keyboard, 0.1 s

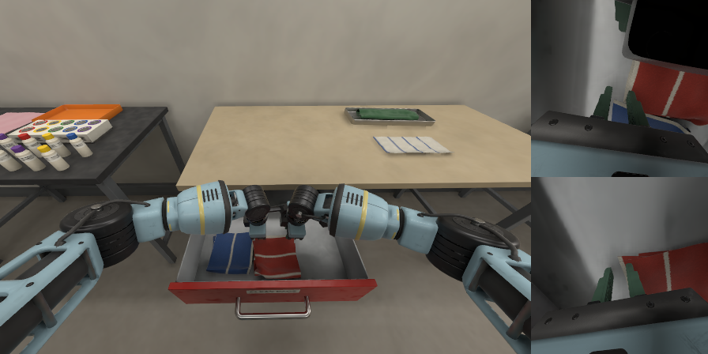R 83 579 331, -9 99 14, 1 15 -99, 24. L -18 579 332, 5 99 15, 0 15 -99, 26. Base. Head 0 43. Camera 1289, 0 68 73, 100 0 0

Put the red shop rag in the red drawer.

R> d1 r16 s1 k1 z6 L> a1 r16 k1 z3
